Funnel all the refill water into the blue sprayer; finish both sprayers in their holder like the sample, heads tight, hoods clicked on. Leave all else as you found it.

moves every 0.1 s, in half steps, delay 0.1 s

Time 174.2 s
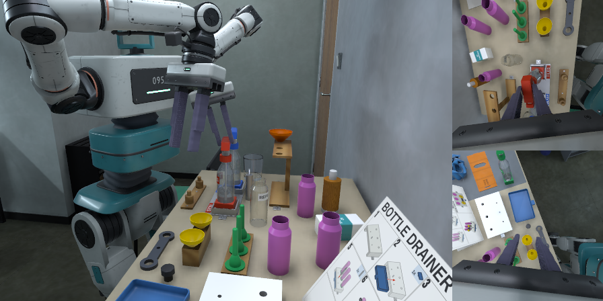C516 R474546409483596479423500563044e419482388 L497565484526597498404526506027e517471544

hold
L498500500
hold
hold
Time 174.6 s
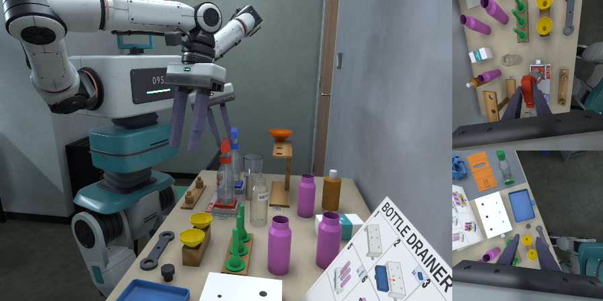C516 R474546409483596479423500563044e419482388 L497565484526597498404526506027e517471544

hold
hold
hold
L500500500
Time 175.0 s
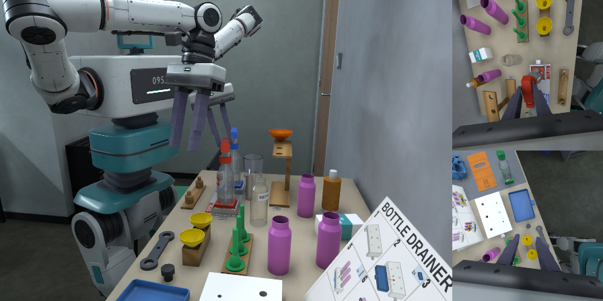C516 R474546409483596479423500563044e419482388 L497565484526597498404526506027e517471544

hold
L500500500500500500534
L500502500
hold
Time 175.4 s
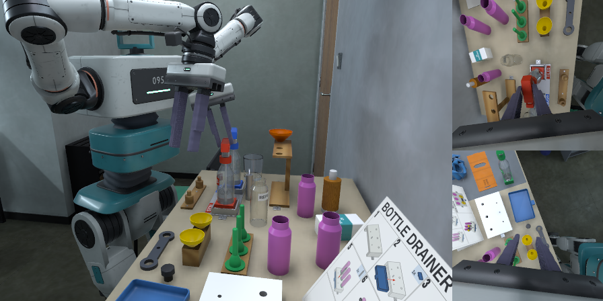C516 R474546409483596479423500563044e419482388 L497565484526596498404526506037e517471544

hold
hold
L500492500
L500478500
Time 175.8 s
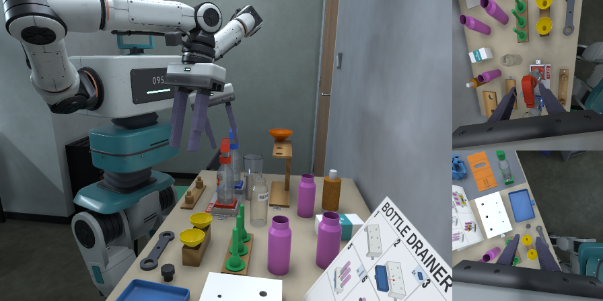C516 R474546409483596479423500563044e419482388 L497564484526597499404526506061e517471544

L500458500
L500438500
L500428500e483478529
L500424500e480478526
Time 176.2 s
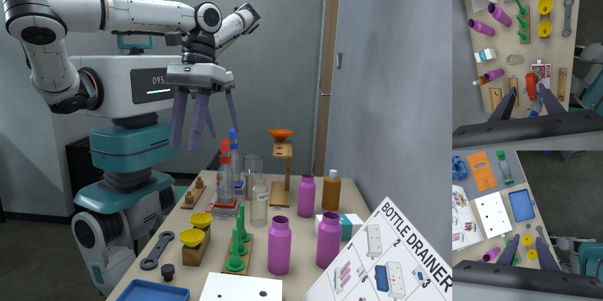C516 R474546409483596479423500563044e419482388 L497552484526597498404526506061e515467549

L500436500
L500456500
L500476500
L500490500
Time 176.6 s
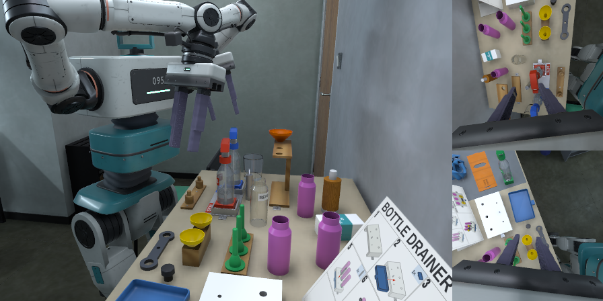C516 R474546409483596479423500563044e419482388 L497542484526597498404526506061e512465552

hold
hold
hold
hold
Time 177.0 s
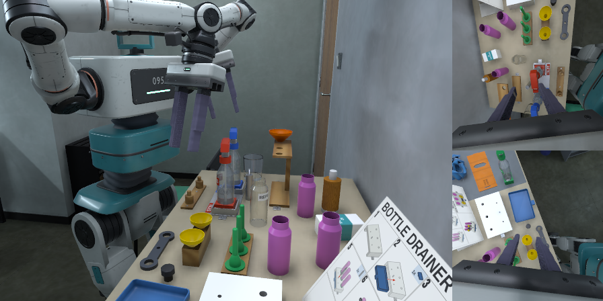C516 R474546409483596479423500563044e419482388 L497542484526597498404526506061e512465552

hold
hold
hold
hold
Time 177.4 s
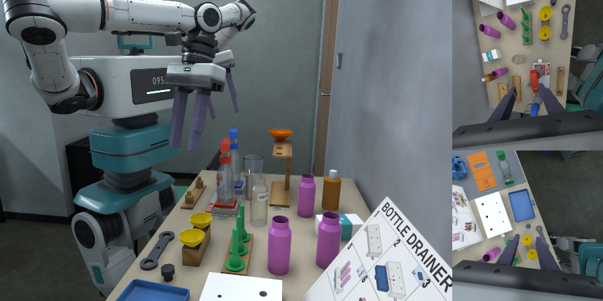C516 R474546409483596479423500563044e419482388 L497542484526597498404526506061e512465552

hold
hold
hold
hold
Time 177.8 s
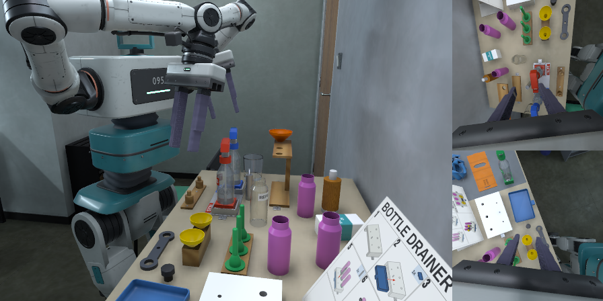C516 R474546409483596479423500563044e419482388 L497542484526597498404526506061e512465552

hold
hold
hold
hold
